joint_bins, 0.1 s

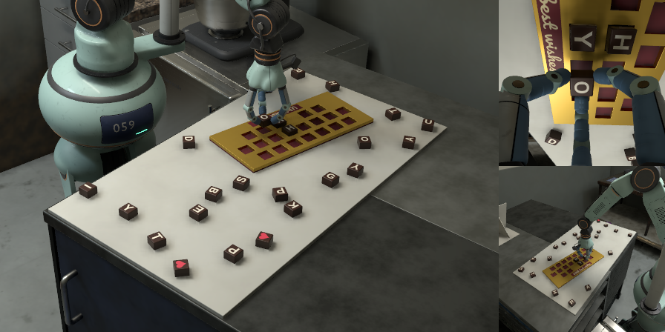R joints -30 25 113 -2 39 54, 389 225 981, -1 1 -100, 92 -39 -1, 30, tips 0 -23 146, 21 12 146, -19 11 146. Torso joints 322. Base. Camera 1744 -713 1962, -69 46 -56, 54 84 3

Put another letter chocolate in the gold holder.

127 128 128 128 127 129 27 128 128 128 128 128 128 127 129 128 128 128 128 128
